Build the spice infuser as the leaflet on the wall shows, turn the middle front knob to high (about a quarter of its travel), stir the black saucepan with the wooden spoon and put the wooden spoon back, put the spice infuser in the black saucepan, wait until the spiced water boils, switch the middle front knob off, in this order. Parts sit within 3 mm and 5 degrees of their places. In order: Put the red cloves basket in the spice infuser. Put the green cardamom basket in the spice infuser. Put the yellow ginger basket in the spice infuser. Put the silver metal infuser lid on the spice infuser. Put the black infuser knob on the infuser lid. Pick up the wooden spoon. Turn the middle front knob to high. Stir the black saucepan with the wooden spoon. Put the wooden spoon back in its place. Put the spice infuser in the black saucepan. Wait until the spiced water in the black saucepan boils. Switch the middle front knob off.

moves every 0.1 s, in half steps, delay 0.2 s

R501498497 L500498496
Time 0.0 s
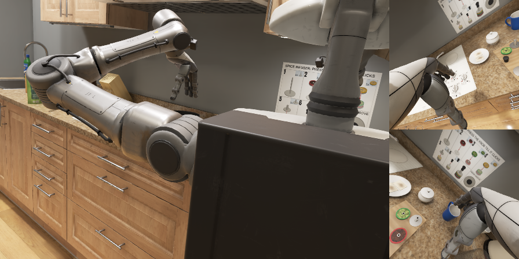C514 R612540493500600500546500589104t509490633i525612635m507613635r489613631e661513411 L492537508500600500454500411104t509510633i525388635m506387635r489387631e416527440

hold
R500500496
Re501498502 Le498494501
Re503492503 Le498494501
Re503490503 L500500496e496494501
Re503492503 Le498492501
R501500497e503490503 Le497490499
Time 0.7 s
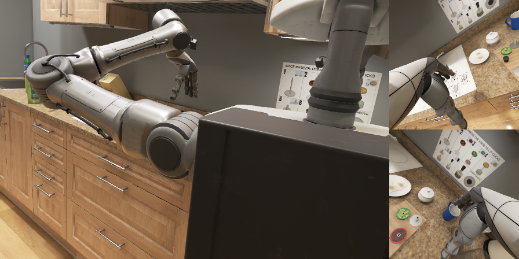C514 R612540492500600500546500589104t509490633i525612635m507613635r489613631e662511411 L492537508500600500454500411104t509510633i525388635m506387635r489387631e415527440

Re505486502 Le497488499
Re505484502 Le496486500
Re505484502 Le497486499
Re503486503 Le497486497
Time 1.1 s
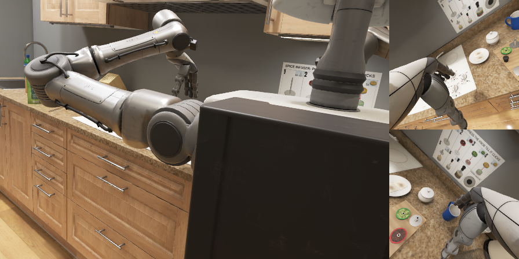C514 R612540493500600500546500589104t509490633i525612635m507613635r489613631e663508411 L492537508500600500454500411104t509510633i525388635m506387635r489387631e414525440

Re503486503 Le497486497
Re503484503 Le497484497
Re503482503 Le497482497
Re504484500 Le498482494
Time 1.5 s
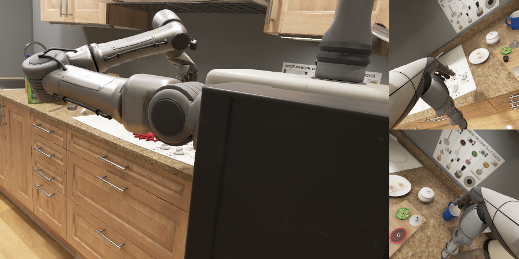C514 R612540493500600500546500589104t509490633i525612635m507613635r489613631e664504412 L492537508500600500454500411104t509510633i525388635m506387635r489387631e413522439

Re503482501 Le498482494
Re501486502 Le499482496
R501496497e501488502 L501496497e499484498
Re501490502 Le499486498
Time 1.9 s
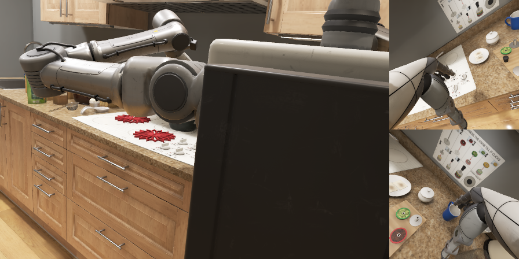C514 R612540493500600500546500589104t509490633i525612635m507613635r489613631e665500412 L492537508500600500454500411104t509510633i525388635m506387635r489387631e412519437

hold
Re499496503 Le500492500
R500496496
hold
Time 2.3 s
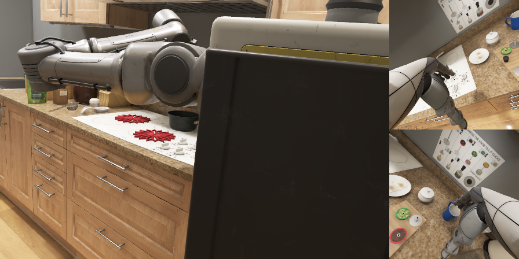C514 R612540493500600500546500589104t509490633i525612635m507613635r489613631e666498412 L492537508500600500454500411104t509510633i525388635m506387635r489387631e412517437

hold
hold
hold
Rr500499500
Rr499479500
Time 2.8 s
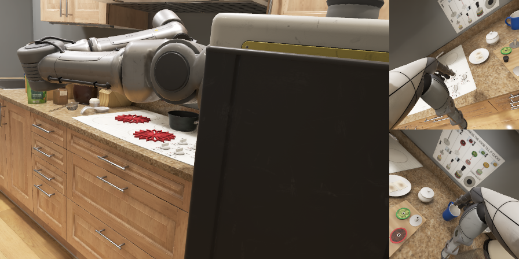C514 R612540493500600500546500589104t509490633i525612635m507613635r489613631e666498412 L492537508500600500454500411104t509510633i525388635m506387635r489387631e412517437

Ri501500500r499445485
Rr500438458
Rr501459444
Rr502487459
hold
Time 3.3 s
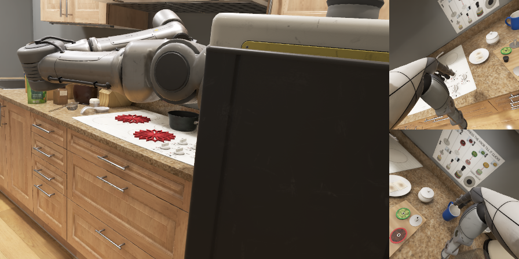C514 R612540492500600500546500589104t509490633i526612635m507613635r488549601e666498412 L492537508500600500454500411104t509510633i525388635m506387635r489387631e412517437

Rr501500495
R499502496t501504501i500498501m500498500
R485520499500504500500t501507501i500494501m500495500
R467540504500508500500t501509500i500491500m500492500
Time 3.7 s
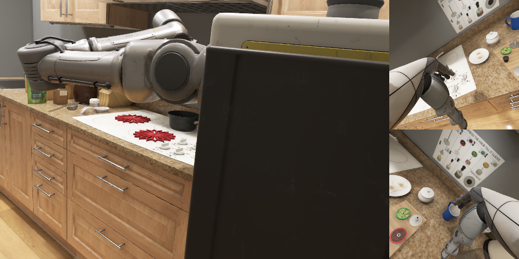C514 R612540493500600500546500589104t509490633i526612635m507613635r490544572e666498412 L492537508500600500454500411104t509510633i525388635m506387635r489387631e412517437

R449560507500512500500t502510500i500492499m500490500
R437574509502514499500t502510500m500489500
R435582510502514499500t501505500i500495499m500489500
R438584506500514500500t501505500i500495500m500495500
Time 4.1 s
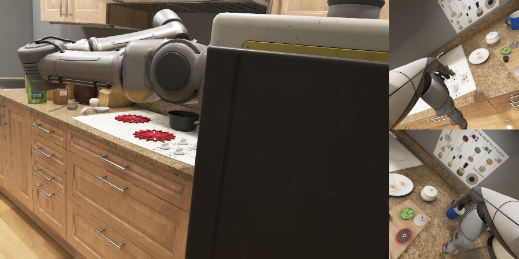C514 R603550494500600499551501586083t511502634i526601636m506602635r490544571e657503418 L492537508500600500454500411104t509510633i525388635m506387635r489387631e412517437

R446588505501514502500i500494500m500496500e439556532
R453590505503512501500t500504500i500498500e447564523
R465594503502508499500t500512499i500494500m500493499r500500497
R475590501502504499500t500501500i500498500m500499500r499500500
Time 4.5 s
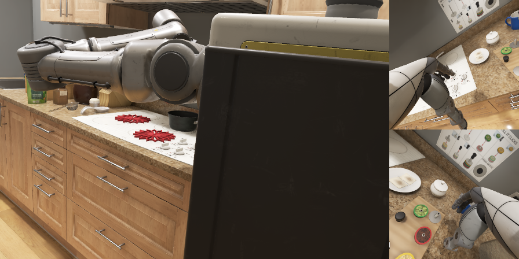C514 R591569497500600499560501580070t512508634i526594635m506594635r490544571e645515425 L492537508500600500454500411104t509510633i525388635m506387635r489387631e412517437

R487574499
R494552496501502502500t499494500
R499526498i500501500
Rt500499500
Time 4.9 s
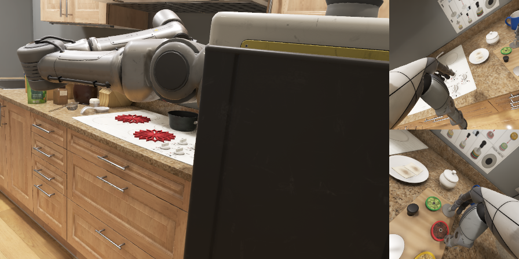C514 R586587497500600500563500578065t512511634i526592635m506592635r489543571e640524426 L492537508500600500454500411104t509510633i525388635m506387635r489387631e412517437

R500498496
hold
R501500497
R502518495502500499500
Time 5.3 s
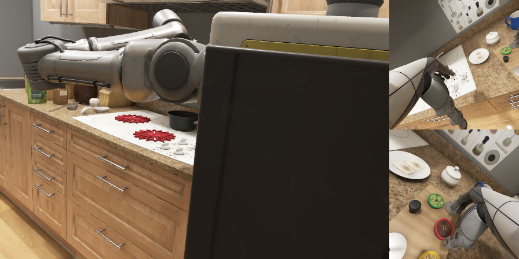C514 R585589497499600500563500577067t512509634i526592635m506592635r489544571e640524426 L492537508500600500454500411104t509510633i525388635m506387635r489387631e412517437

R503536492
R502538493
R502532495
R502528495e492524497
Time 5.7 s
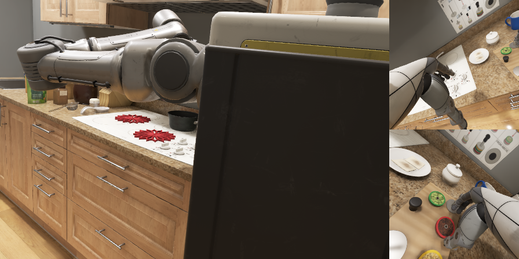C514 R586595497500600500563500577067t512509634i526592635m506592635r489544571e639527425 L492537508500600500454500411104t509510633i525388635m506387635r489387631e412517437

R501524497e492522497
R501514497
hold
hold
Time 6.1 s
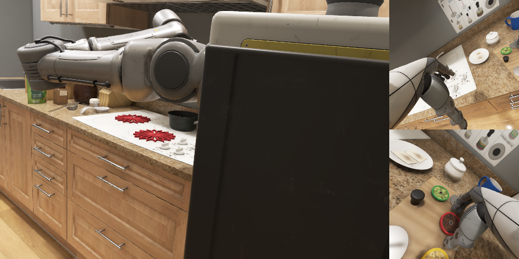C514 R586601497500600500563500577067t512509634i526592635m506592635r489544571e639531425 L492537508500600500454500411104t509510633i525388635m506387635r489387631e412517437

Rt500502500i500498500m500498500
Rt501505500i500494500m500495500
Rt501509500i500491500m500492500
Rt501505500i500495500m500495500
Rt501504500i500495500m500495500
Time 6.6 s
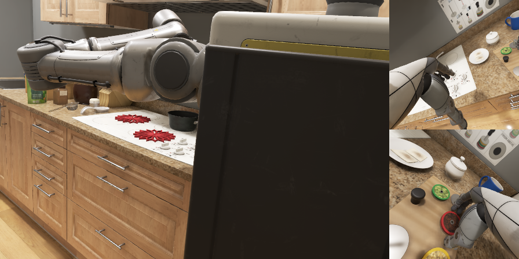C514 R586601497500600501563500577060t512512634i526588635m506589635r489544571e639531425 L492537508500600500454500411104t509510633i525388635m506387635r489387631e412517437

Rt501503500m500496500
Rt500499500i500500501m501500500
Rt501514498i499494499m500495498r501500498
Rt502528494i499487497m500488496r501500497
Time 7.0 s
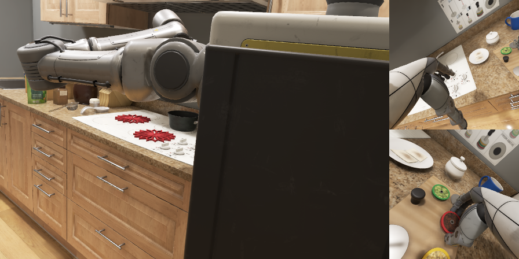C514 R586601497500600501563500577051t513516634i526583635m506583636r489544571e639531425 L492537508500600500454500411104t509510633i525388635m506387635r489387631e412517437

Rt503532492i499484497m499485496r500500497
Rt502527494i499486498m500487497r500500497
Rt502525495r500500497
Rt501522496i498488498m500489498r500500497
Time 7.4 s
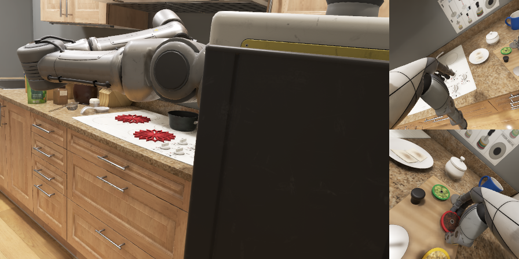C514 R586601497500600501563500577047t513519634i526583635m506582635r489544568e639531425 L492537508500600500454500411104t509510633i525388635m506387635r489387631e412517437

Rt501518497i499490498m500491498r500500497
Rt501515498i499492499m500493499r500501497
Rt500512498i499494499m500494499r500501497
Rt500511498m500495499r500501497
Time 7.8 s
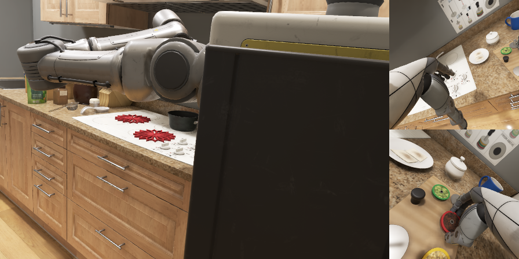C514 R586601497500600501563500577048t513518634i526582635m507582635r489544564e639531425 L492537508500600500454500411104t509510633i525388635m506387635r489387631e412517437

R500496496t500510499i499495500r500501498
R502496495t501511499r500501499
Rt501514498i499493499r500502499
Rt501514498
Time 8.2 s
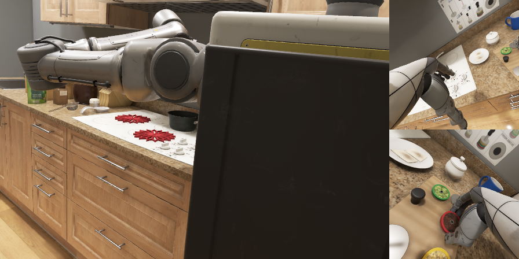C514 R586601496500600501563500577049t513517634i526582636m507582635r489545561e639531424 L492537508500600500454500411104t509510633i525388635m506387635r489387631e412517437

Rt501513499
Rt501512499i499494499
R501484497t501513498
R501460497t501512498m499495499
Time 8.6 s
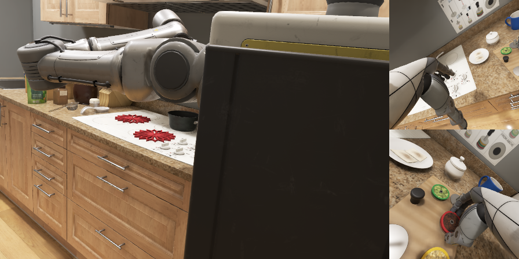C514 R586601496500600501563500577048t513518634i526582635m507582635r489547560e639531424 L492537508500600500454500411104t509510633i525388635m506387635r489387631e412517437

R501434497t501512498
R499414496t501512498i500494499
R485406495499500498500t501513498e494452513
R468408495t501513498i500493499m500494498e479458517
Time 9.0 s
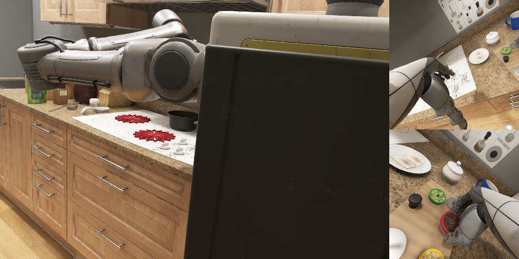C514 R586591496500600501563499577048t513518634i525583635m506582635r489547560e641523426 L492537508500600500454500411104t509510633i525388635m506387635r489387631e412517437

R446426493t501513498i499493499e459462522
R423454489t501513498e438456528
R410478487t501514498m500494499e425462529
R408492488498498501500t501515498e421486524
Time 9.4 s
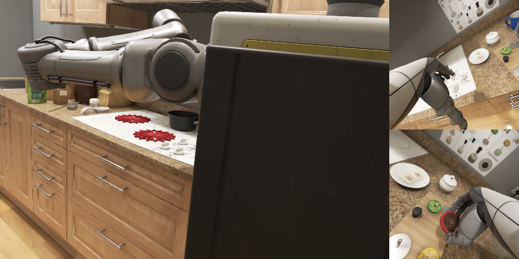C514 R577574496500600501563499577048t513518634i526582635m506582635r489547560e633514430 L492537508500600500454500411104t509510633i525388635m506387635r489387631e412517437

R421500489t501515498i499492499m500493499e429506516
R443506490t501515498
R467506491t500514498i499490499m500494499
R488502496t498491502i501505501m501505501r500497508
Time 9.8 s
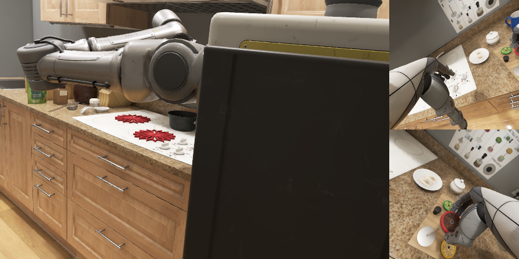C514 R559573494500600499563500578036t515526633i525578635m506577634r489547560e619513434 L492537508500600500454500411104t509510633i525388635m506387635r489387631e412516437

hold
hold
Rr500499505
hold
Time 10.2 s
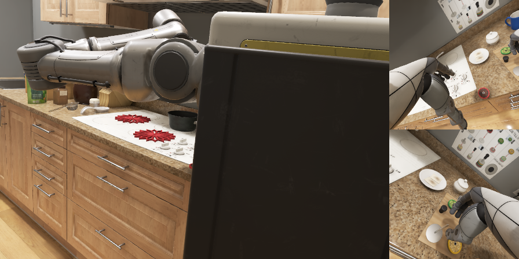C514 R556574494500600500563500578042t514522634i526580636m507580635r489544567e618513434 L492537508500600500454500411104t509510633i525388635m506387635r489387631e412517437

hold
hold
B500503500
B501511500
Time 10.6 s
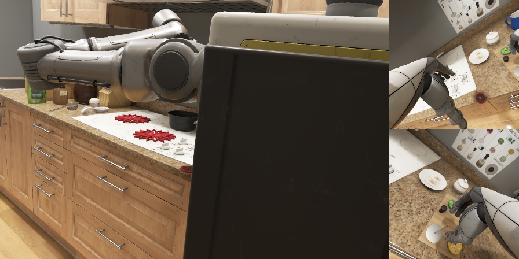C514 R556574494500600500563500578045t514520635i526581636m507581635r489543571e618513434 L492537508500600500454500411104t509510633i525388635m506387635r489387631e412517437

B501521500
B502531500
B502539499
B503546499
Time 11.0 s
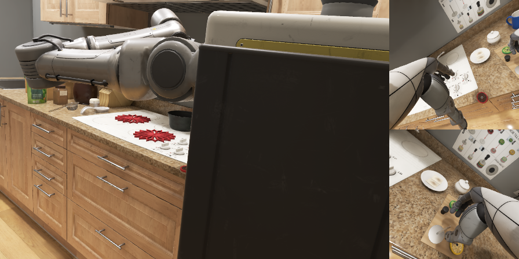C514 R551574496500600500563500578045t514520635i526581636m507581635r489543571e610513438 L488536510500600500454500411104t509510633i525388635m506387635r489387631e405517441

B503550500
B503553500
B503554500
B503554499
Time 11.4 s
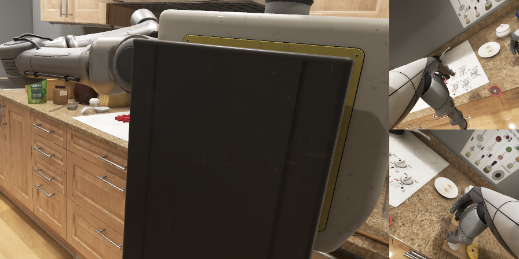C514 R533574507500600500563500578045t514520635i526581636m507581635r489543571e592513449 L469537521500600500454500411104t509510633i525388635m506387635r489387631e387517452

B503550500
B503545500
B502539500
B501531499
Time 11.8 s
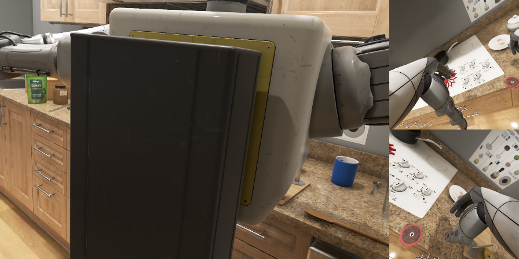C514 R514574519500600500563500578045t514520635i526581636m507581635r489543571e574513460 L450537533500600500454500411104t509510633i525388635m506387635r489387631e369516463

B501521500
B501511500
hold
hold
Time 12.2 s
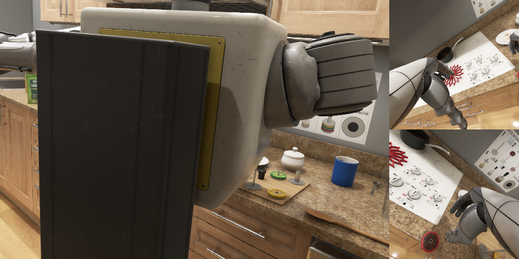C514 R504574524500600500563500578045t514520635i526581636m507581635r489543571e566513465 L440537539500600500454500411104t509510633i525388635m506387635r489387631e360516468

hold
hold
hold
hold
